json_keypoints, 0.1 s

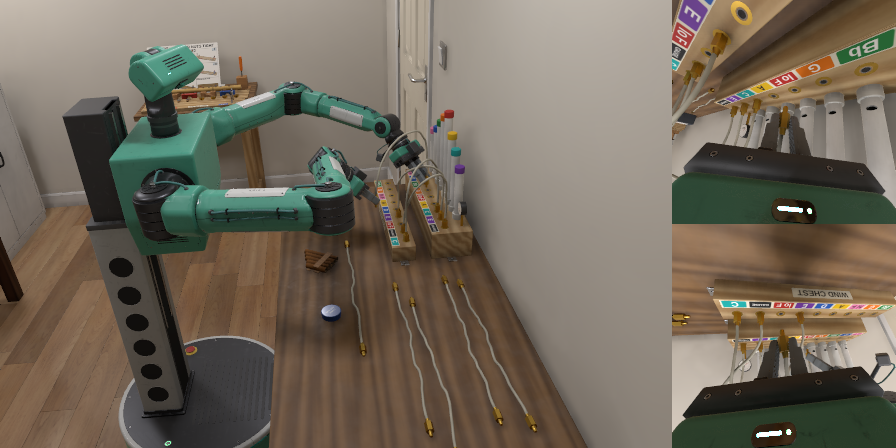R 598 72 161, 66 25 -71, -34 94 1, 15. L 777 203 153, 50 -51 -70, 71 70 1, 15. Base. Camera 447 -1423 921, 2 87 -49, 100 -6 -6
{"right": {"points": [518.5, 42.8, 245.4, 604.2, 55.9, 160.5, 592.3, 88.9, 160.9]}, "left": {"points": [716.3, 263.5, 236.5, 789.3, 214.8, 152.7, 764.2, 190.3, 152.5]}, "base": [0.0, 0.0, 0.000]}

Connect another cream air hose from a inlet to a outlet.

{"right": {"points": [520.9, 44.5, 243.7, 604.1, 64.8, 159.1, 597.3, 83.7, 159.3]}, "left": {"points": [727.8, 225.9, 222.3, 795.3, 171.9, 138.4, 780.9, 157.9, 138.3]}, "base": [0.0, -0.2, 0.000]}
